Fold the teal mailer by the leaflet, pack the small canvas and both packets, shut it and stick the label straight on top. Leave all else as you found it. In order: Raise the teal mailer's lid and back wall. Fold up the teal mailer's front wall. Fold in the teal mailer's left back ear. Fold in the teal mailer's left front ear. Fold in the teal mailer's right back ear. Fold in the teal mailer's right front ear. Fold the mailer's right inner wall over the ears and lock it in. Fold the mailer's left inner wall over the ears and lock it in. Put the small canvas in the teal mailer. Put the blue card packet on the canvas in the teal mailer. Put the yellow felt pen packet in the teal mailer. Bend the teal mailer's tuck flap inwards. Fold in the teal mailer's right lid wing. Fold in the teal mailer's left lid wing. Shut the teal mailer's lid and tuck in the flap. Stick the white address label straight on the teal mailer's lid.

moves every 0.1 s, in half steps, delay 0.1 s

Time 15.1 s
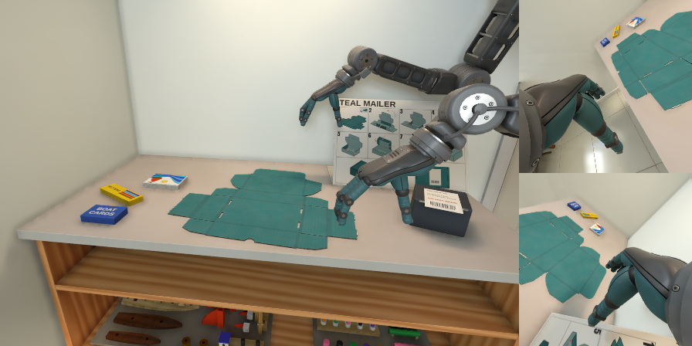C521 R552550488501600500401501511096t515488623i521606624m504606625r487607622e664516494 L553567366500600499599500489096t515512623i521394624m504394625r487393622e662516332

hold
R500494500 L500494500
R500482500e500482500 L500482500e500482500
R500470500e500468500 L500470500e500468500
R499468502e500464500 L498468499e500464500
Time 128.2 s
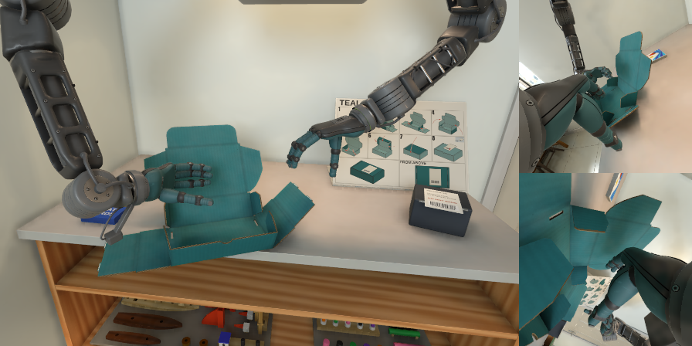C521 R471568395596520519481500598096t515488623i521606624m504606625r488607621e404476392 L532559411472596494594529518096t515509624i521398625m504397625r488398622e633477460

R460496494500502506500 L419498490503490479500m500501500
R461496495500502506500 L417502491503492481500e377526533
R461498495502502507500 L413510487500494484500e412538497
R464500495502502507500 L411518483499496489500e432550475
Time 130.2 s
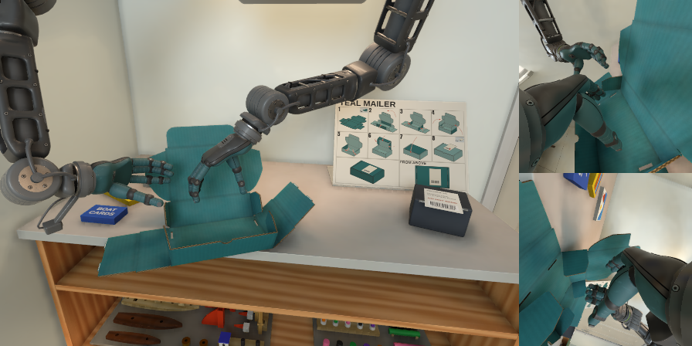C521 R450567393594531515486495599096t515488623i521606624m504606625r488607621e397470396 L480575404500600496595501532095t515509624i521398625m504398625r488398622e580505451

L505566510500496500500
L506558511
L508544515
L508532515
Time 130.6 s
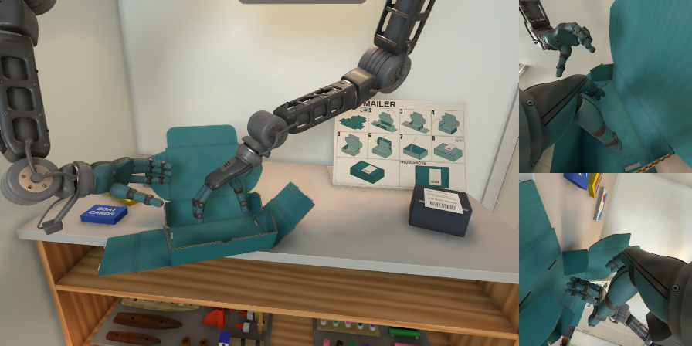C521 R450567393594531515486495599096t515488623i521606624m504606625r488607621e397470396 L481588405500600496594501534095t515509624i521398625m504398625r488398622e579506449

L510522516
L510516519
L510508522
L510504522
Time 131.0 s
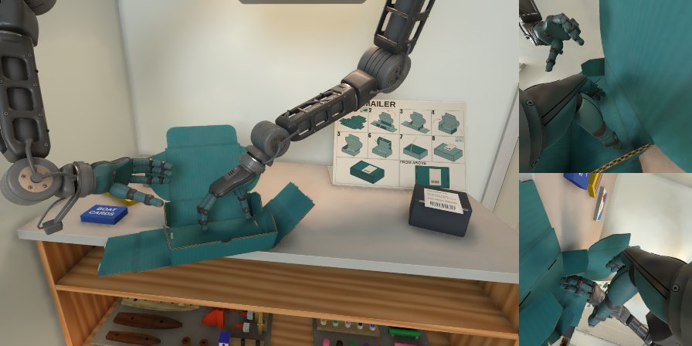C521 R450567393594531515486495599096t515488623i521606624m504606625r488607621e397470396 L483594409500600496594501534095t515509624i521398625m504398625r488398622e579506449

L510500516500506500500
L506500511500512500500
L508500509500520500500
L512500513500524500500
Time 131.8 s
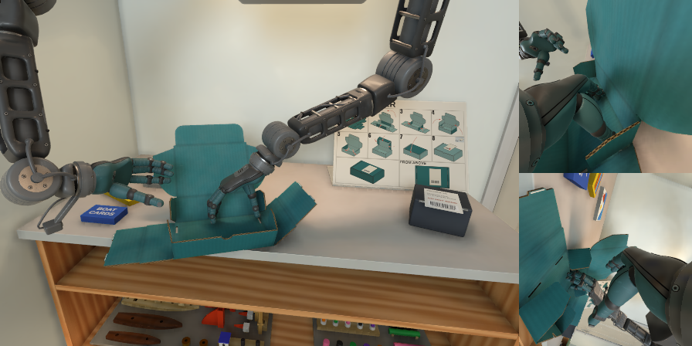C521 R450567393594531515486495599096t515488623i521606624m504606625r488607621e397470396 L489594415499600495599501514095t515509624i521398625m504398625r488398622e591508442

L548500513502516501500
L547502510500510500500
L543502509500506500500
L539500507501504498500
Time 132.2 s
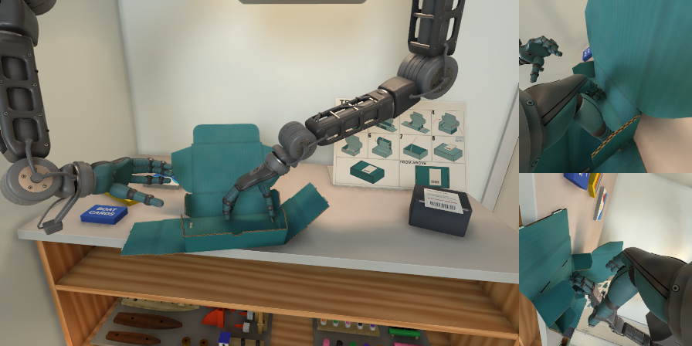C521 R450567393594531515486495599096t515488623i521606624m504606625r488607621e397470396 L498594418498600496600502502095t515509624i521398625m504398625r488398622e602508436

L534500503
L527500503500502500500
L517500502
L510500501
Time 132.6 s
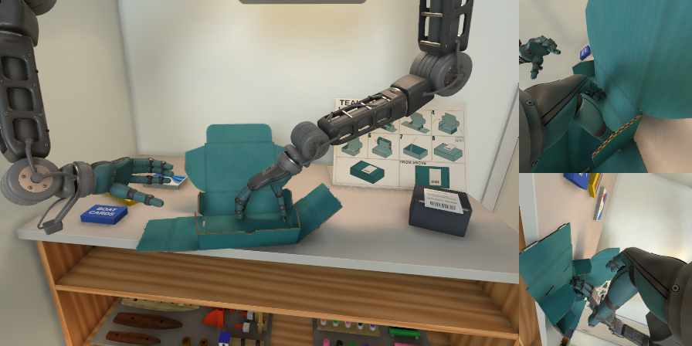C521 R450567393594531515486495599096t515488623i521606624m504606625r488607621e397470396 L505594419499600496600501500095t515509624i521398625m504398625r488398622e608507435

hold
hold
hold
R503510508 L497496492504500501500t500497501i500499500r500501500
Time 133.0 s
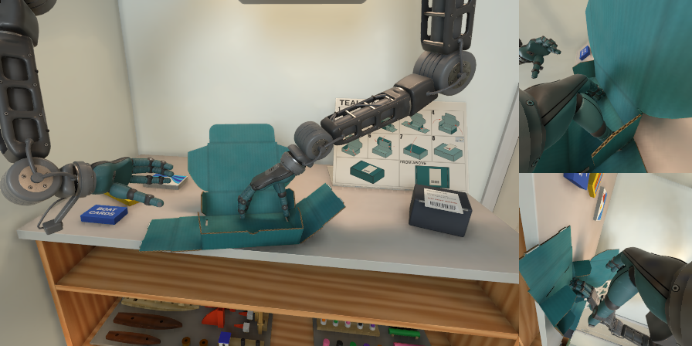C521 R450567393594531515486495599096t515488623i521606624m504606625r488607621e397470396 L506594419498600496600502500095t515509624i521398625m504398625r488398622e610506435

R508522515502500501500 L492490482507500501500t500492502i500502501m500502500
R513530522 L490486472510500501500t500487502i500505501m500503500
R516534524502500501500 L488484468514502502500t500484502i500507502m500504500
R513536528503502503500 L487490451520502502500t500504499i500498500m500501500
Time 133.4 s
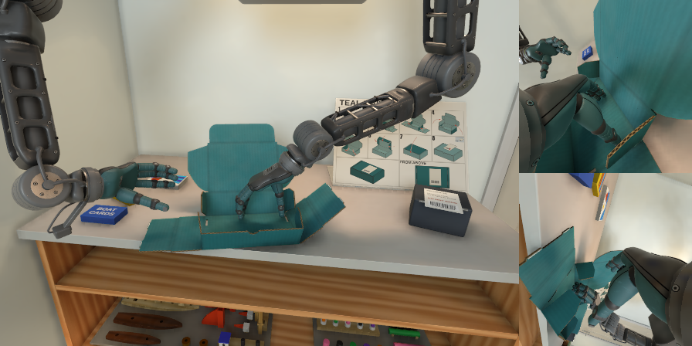C521 R452572396594531515486495599096t515488623i521606624m504606625r488607621e399473396 L505592415498600502600502500083t515499626i521402626m504400625r488398622e609507431

R517536526 L488496438526504501500t500511498i500497499m500498500
R518534521502500501500e521524497 L486502437527504503500
R520530517502500501500e521520494 L489508445524502500500
R522522514503500503500 L497516468517500496500
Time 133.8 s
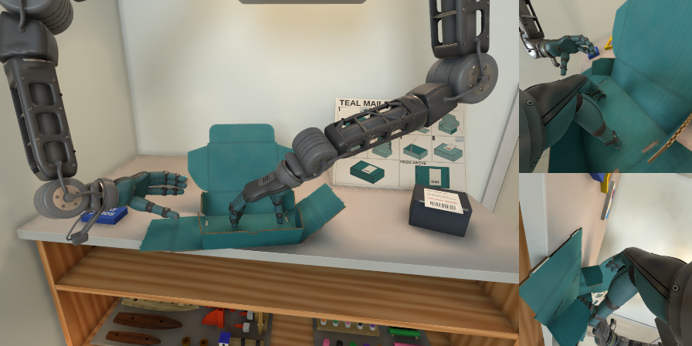C521 R455579401594532515487493599096t515488623i521606624m504606625r488607621e402478396 L502591404497598518600504498090t515506625i521403627m504399625r488398622e607510414

R523516510 L499520489508500494500
R526512504503500500500 L503522503502500491500
R527508503 L505522504499500492500
R530506502 L508522507499500492500
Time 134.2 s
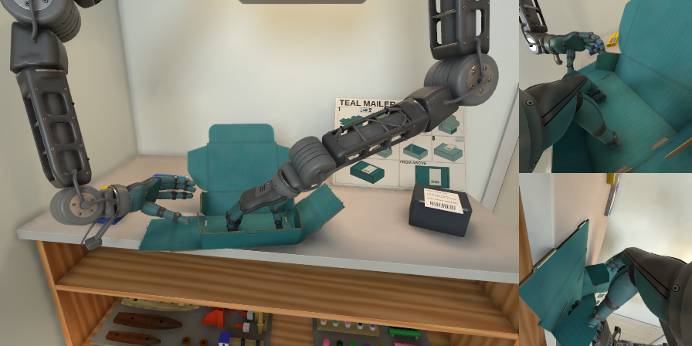C521 R460582403594532516487491599096t515488623i521606624m504606625r488607621e406482395 L501594401500597524600501498090t515507624i521404627m505399625r488399621e604511408

R530506505 L509522508m498500501
R533504505
R534502506 Lm497500501r498501500
R532496506499500502500 Lm497500502
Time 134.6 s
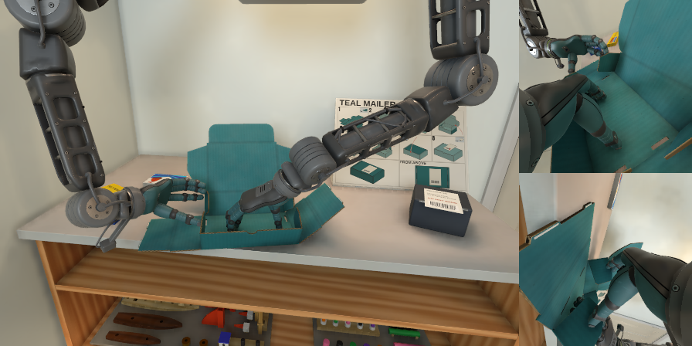C521 R467583404594532515487491599096t515488623i521606624m504606625r488607621e408484395 L501594401499597523600502498090t515507624i521404627m505399624r488398621e604511409

R524490506 Lr498501501
R514480502497500497500 Lm497500502
R507472501498500493500
R502466501498500490500 Lm497500502
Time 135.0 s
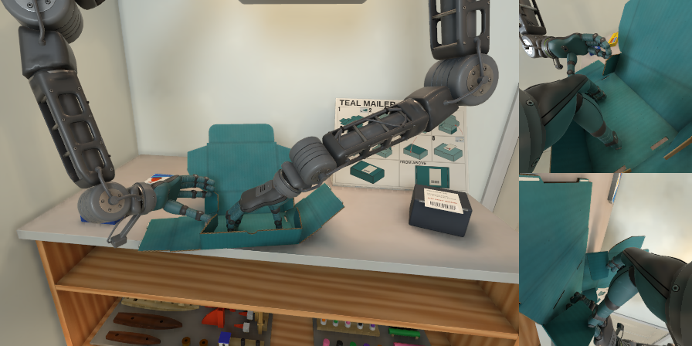C521 R471581404594531515487492599096t515488623i521606624m504606625r488607621e407483394 L501594401499597523600502498090t515507624i521404627m504399624r487399621e604511409

R502466504498500487500
R506476511497498482500
R514488518499496477500 Lm497499502
R517498520501496474500
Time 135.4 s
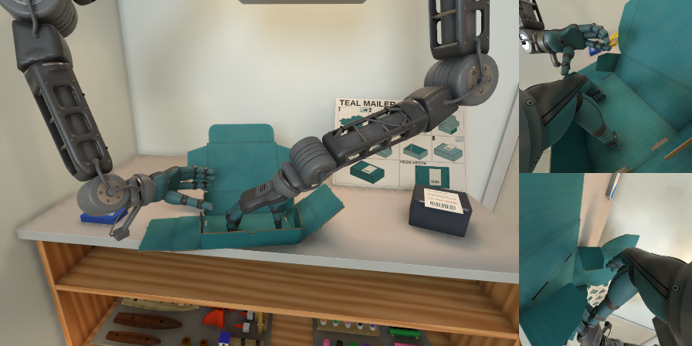C521 R473575406596521515485495599096t515488623i521606624m504606625r488607621e404480396 L501594401498597523600502498090t515507624i521404627m504400625r487399622e604511409

R515500519501496477500
R509502514502496486500
R503500505e508504494 Lm498499502
R500500500e504498493
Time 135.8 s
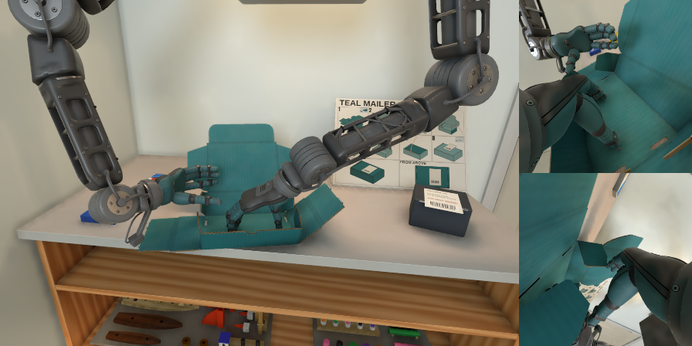C521 R475574409598508518482497598096t515488623i521606624m504606625r488607621e408485397 L501594402498597523600502498090t515507624i521404627m504400625r487399622e604511409

hold
hold
Lr500501500
R499502502497500500500 Lm497499503
R496510502491500498500
